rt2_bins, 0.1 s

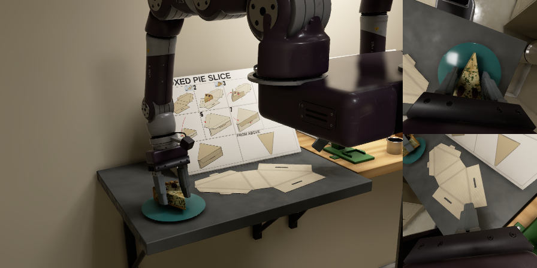R 401 -198 77, 31 53 -79, 77 -62 -12, 0. L 417 250 35, -25 -2 -97, -7 100 0, 54. Base. Camera -523 661 522, 84 -44 -31, -48 -88 -5

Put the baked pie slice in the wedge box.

0 128 128 128 128 128 128 255 128 128 132 128 128 128 116 128 128 128
